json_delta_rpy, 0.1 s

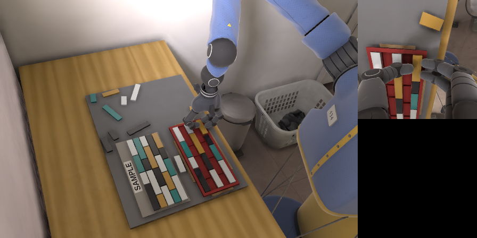R 540 -176 31, -1 0 -100, -93 -38 1, 14, tips 0 -20 159, 15 17 160, -15 17 160. Base. Camera 742 637 1033, -9 -64 -76, -100 3 9

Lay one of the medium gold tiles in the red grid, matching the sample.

{"arm": {"position": {"x": 0.0, "y": -0.3, "z": -1.9}, "grip": 0.00}}
